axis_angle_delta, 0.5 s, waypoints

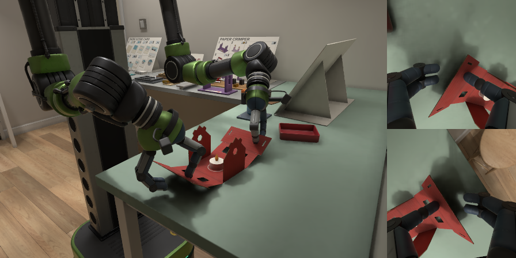R 533 -163 30, 16 13 -98, -45 -87 -19, 40, tips 0 -29 130, 12 28 130, -12 28 131. L 552 118 31, 15 -14 -98, 39 -90 19, 40, tips 0 29 130, 12 -28 131, -12 -28 131. Base. Camera 867 -448 322, -65 66 -37, 72 69 -3

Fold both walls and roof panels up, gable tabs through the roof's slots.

right position: -2.9 2.0 -1.8; rotation: 0.19 0.13 0.97 26.8; gripper: 4.0; thumb: 0.0 0.0 0.0; index: 0.0 0.0 0.0; middle: 0.0 0.0 0.0
left position: -0.8 -1.9 -1.8; rotation: -0.19 0.14 -0.97 26.7; thumb: 0.0 0.0 0.0; index: 0.0 -0.1 0.1; middle: 0.0 0.0 0.0
base: 0.0 0.0 0.0
